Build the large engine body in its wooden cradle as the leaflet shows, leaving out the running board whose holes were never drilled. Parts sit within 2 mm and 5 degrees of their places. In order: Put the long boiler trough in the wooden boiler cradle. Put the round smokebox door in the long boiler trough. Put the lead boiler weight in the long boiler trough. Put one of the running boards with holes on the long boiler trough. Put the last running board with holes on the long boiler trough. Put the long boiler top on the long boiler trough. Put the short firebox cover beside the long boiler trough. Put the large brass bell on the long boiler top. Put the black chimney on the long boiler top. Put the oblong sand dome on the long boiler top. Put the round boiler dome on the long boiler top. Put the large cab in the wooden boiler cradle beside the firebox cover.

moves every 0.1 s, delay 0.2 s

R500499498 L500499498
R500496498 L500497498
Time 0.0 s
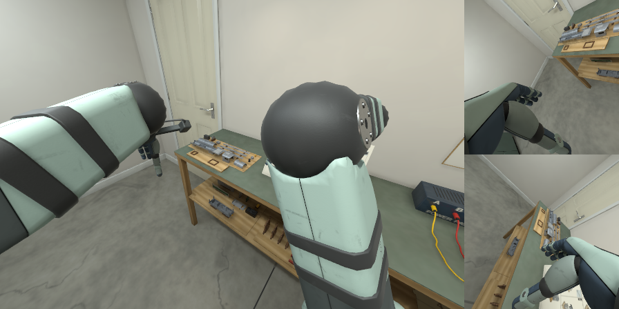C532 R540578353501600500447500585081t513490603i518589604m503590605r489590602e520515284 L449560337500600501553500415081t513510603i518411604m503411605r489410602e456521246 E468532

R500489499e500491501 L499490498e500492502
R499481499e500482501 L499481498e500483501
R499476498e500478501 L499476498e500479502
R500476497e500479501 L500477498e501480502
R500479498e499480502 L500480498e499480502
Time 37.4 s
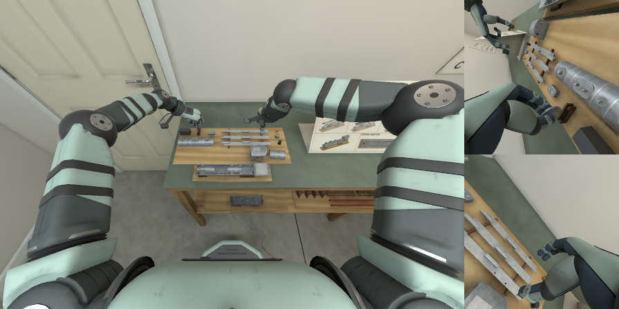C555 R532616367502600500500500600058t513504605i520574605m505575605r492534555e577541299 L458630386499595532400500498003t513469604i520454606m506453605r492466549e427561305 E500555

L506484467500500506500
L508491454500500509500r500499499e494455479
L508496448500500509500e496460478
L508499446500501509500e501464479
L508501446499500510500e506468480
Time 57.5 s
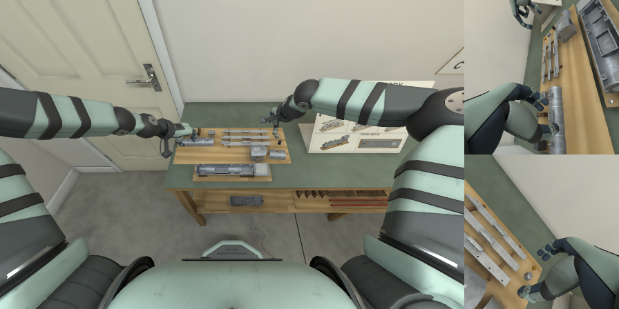C555 R544616367502600500500500600058t513504605i520574605m505575605r492534555e586542296 L455622353491598517426505433032t512483604i520438605m505438605r492466555e413528283 E500555

L490499522498483497500
L490499522498483497500
L491499522498482497500
L491499523498482497500
L490499523497482497500
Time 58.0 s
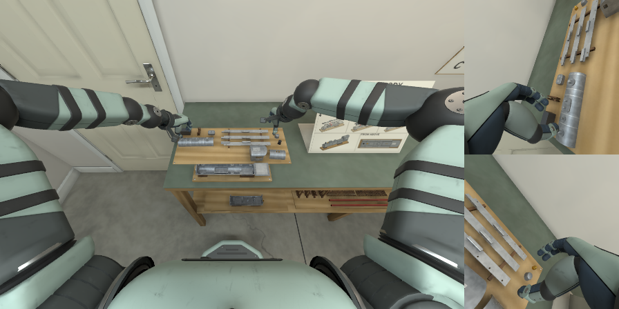C555 R544616367502600500500500600058t513504605i520574605m505575605r492534555e586542296 L450622365493599510452505413032t512483604i520438605m505438605r492466555e416531288 E500555

L490499522498483497500
L491499522498483497500
L491500521498483498500
L492504519498484498500
L493510515498487498500
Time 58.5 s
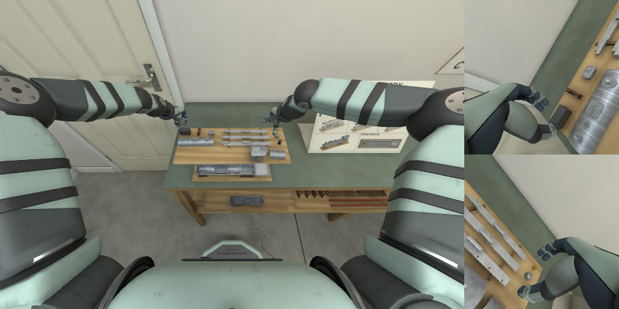C555 R544616367502600500500500600058t513504605i520574605m505575605r492534555e586542295 L445622378497600503483503401032t512483604i520438605m505438605r492466555e422535294 E500555

L495519509499492499500
L498525503
L499523499
L499516499
L500508499
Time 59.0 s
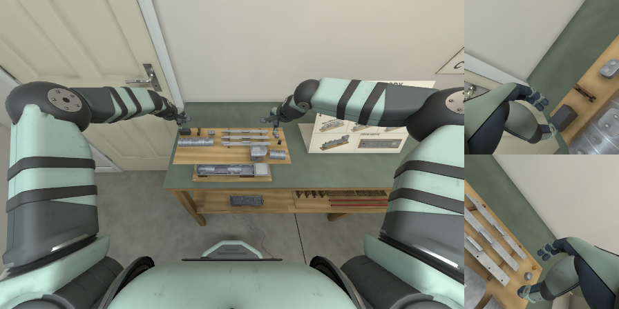C555 R544616367502600500500500600058t513504605i520574605m505575605r492534555e586542295 L442631383498600500499500400032t512483604i520438605m505438605r492466555e427543300 E500555

hold
L500499498
hold
L500500498
L500505499500500499500e497509502
L501510499
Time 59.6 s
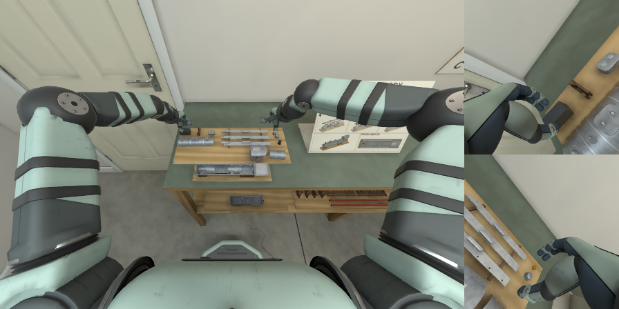C555 R544616367502600500500500600058t513504605i520574605m505575605r492534555e586542295 L442634384498600500499500400032t512483604i520438605m505438605r492466555e427545302 E500555

L500510499500500499500
L500508498
L500504498
hold
hold
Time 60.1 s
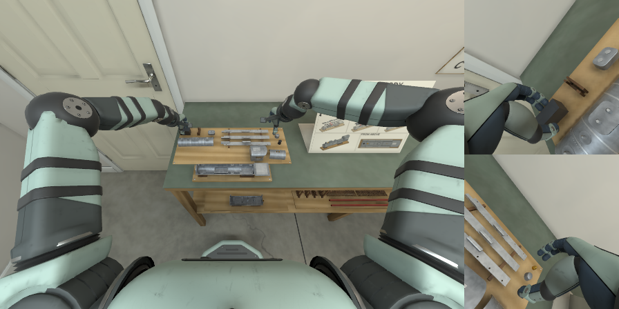C555 R544616367502600500500500600058t513504605i520574605m505575605r492534555e586542295 L442639383500600500499500400032t512483604i520438605m505438605r492466555e426549302 E500555

Lt500499501i500502500m500501501
Lt500495500i500505500m500504500
Li500505500m500505500
Lt500495500i500506500m500505500
Lt500496500i499500500m500501500
Lt500497500m500499500
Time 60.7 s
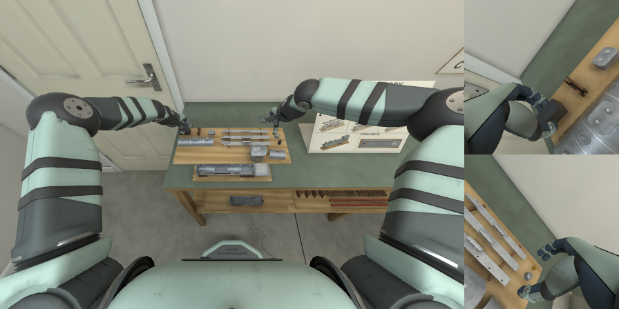C555 R544616367502600500500500600058t513504605i520574605m505575605r492534555e586542295 L442639384500600500499500400025t512479604i520442606m505441605r492466555e426549302 E500555

Lt500496500
Lt500496500
Lt500496500
Lt501496499i500504499m500503499
Lt501489496i500508498m500507498r500500498
Lt502482493i499511497m499510497
Lt502481492r500500497
L500499499t502480493i499510498m499509497
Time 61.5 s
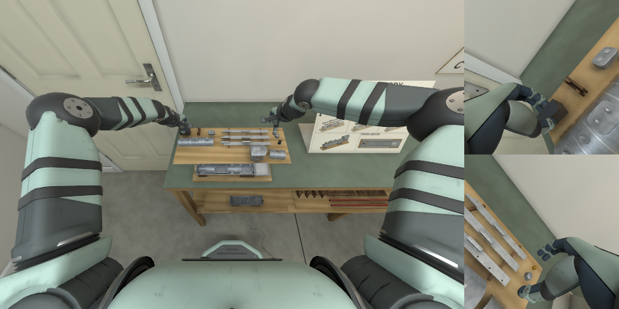C555 R544616367502600500500500600058t513504605i520574605m505575605r492534555e586542295 L442639383500600500499500400018t513474604i520443605m506443605r492466554e426549302 E500555

Lr500500498
Li499510497r500500498
Lr500500498
L500498499
L500493498t502480492r500500498
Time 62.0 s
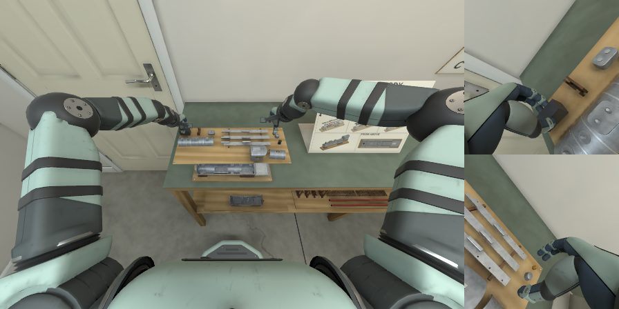C555 R544616367502600500500500600058t513504605i520574605m505575605r492534555e586542295 L442639384500600500499500400017t513473604i520444605m505444605r492466551e426549303 E500555

L500485498
L500475498
L501467497r500499498
L503465495
L507468491
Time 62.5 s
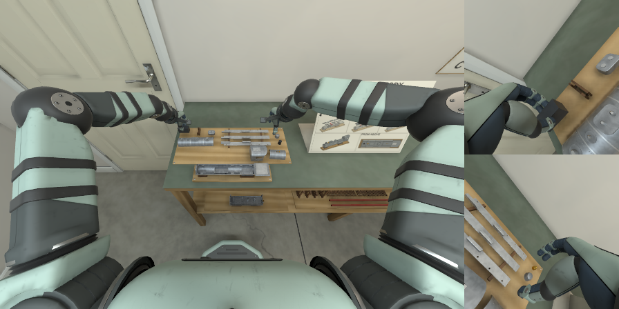C555 R544616367502600500500500600058t513504605i520574605m505575605r492534555e586542295 L442632383500600500499500400017t513473604i520444605m505443605r492466549e426545301 E500555

L518479479
L528489466t501481493r500499499
L534495459
L535497458
L535499458
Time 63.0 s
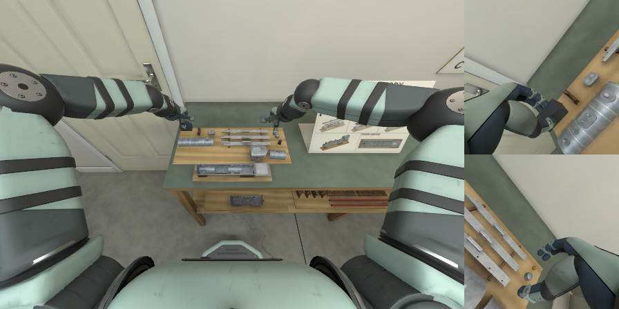C555 R544616367502600500500500600058t513504605i520574605m505575605r492534555e586542295 L451621372500600500499500400017t512473604i520444605m505443605r492464547e426534295 E500555

L535499458500499500500e514489497
L534499459
L534499458
L534498458499499500500
L534498458
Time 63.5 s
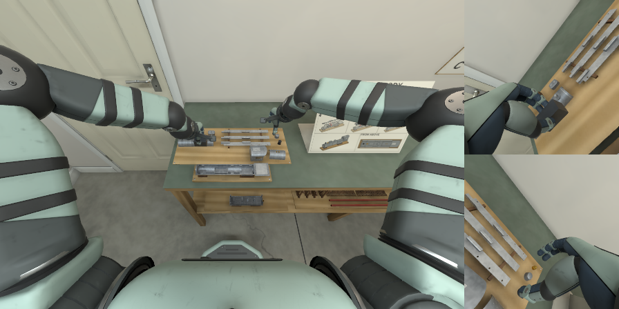C555 R544616367502600500500500600058t513504605i520574605m505575605r492534555e586542295 L470622351500600501500501400017t512473604i520444605m505443605r492464546e433526291 E500555

L534500459
L531503461
L522510471
L512517484
L504518494
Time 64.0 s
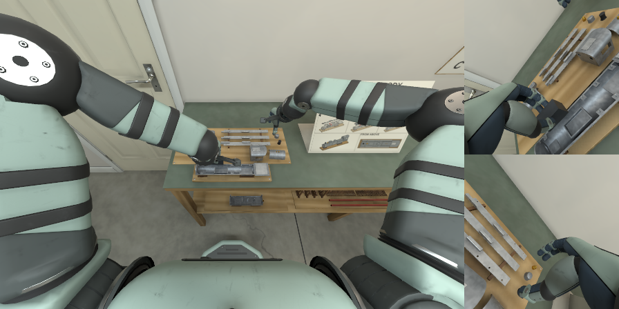C555 R544616367502600500500500600058t513504605i520574605m505575605r492534555e586542296 L488623330500600500501500400017t512473604i520444605m505443605r492464546e449520289 E500555

L500514498
L499506499
L498501498
L499498498
hold
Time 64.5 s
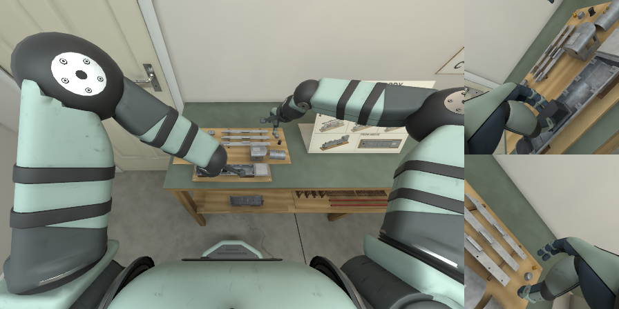C555 R544616367502600500500500600058t513504605i520574605m505575605r492534555e586542295 L490631327500600500501500400017t512473604i520444605m505443605r492464546e457525291 E500555

hold
L499500499500499500500
L500501499
L500500499501499500500
hold
